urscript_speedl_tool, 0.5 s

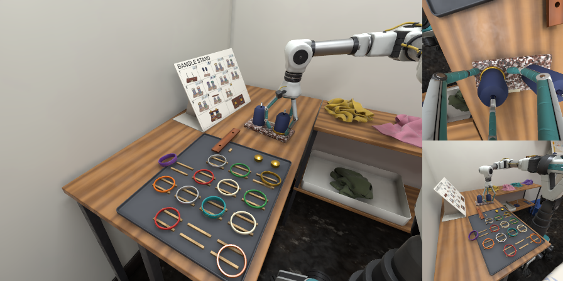R 298 448 757, 0 100 0, -26 0 97, 77, tips 0 -43 199, 39 23 199, -40 23 199. Camera 485, 1 56 83, 100 -1 0

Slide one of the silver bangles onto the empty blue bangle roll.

speedl(in_tool([0.038, -0.014, -0.169, 0.00, 0.00, 0.01]), a=5)
rq_move(146)
set_thumb([0.000, 0.000, 0.000])
set_index([-0.004, -0.002, 0.000])
set_middle([0.004, -0.002, 0.000])
